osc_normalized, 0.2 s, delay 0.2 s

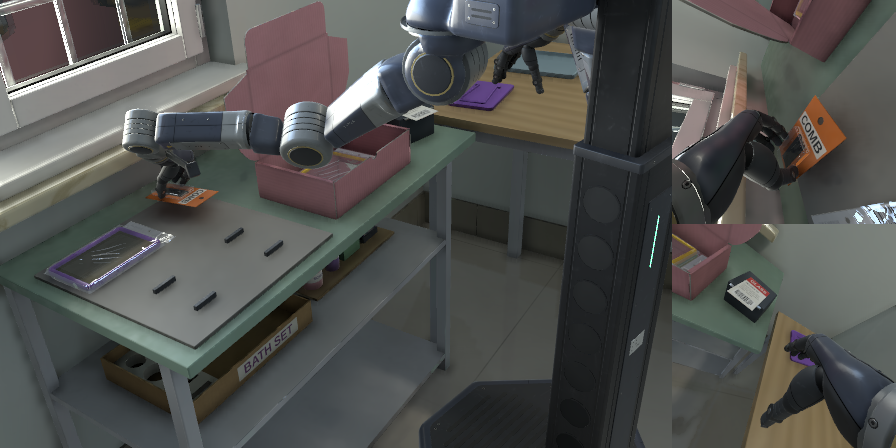R 342 -361 141, 0 0 -100, 100 0 0, 96, tips 15 -12 123, 21 106 124, 4 106 125, -13 107 122, -28 104 102. L 675 383 65, 44 10 -89, -32 95 -5, 42, tips 14 -19 124, 21 -77 126, 4 -75 125, -12 -70 121, -28 -72 109. Base. Camera -588 1017 747, 66 -56 -51, -68 -73 -7

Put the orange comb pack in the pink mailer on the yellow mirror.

[0.000, 0.000, 0.000, 0.000, 0.000, 0.000, -1.00, 0.000, 0.000, 0.000, 0.000, 0.000, 0.000, 0.000, 0.000, 0.000, 0.000, 0.000, 0.000, 0.000, 0.000, 0.000, -0.001, -0.002, 0.014, 0.000, 0.000, 0.000, 0.43, 0.010, 0.001, 0.006, 0.000, 0.000, 0.000, 0.000, 0.000, 0.000, 0.000, 0.000, 0.000, 0.000, 0.000, 0.000, 0.000, 0.000, 0.000]
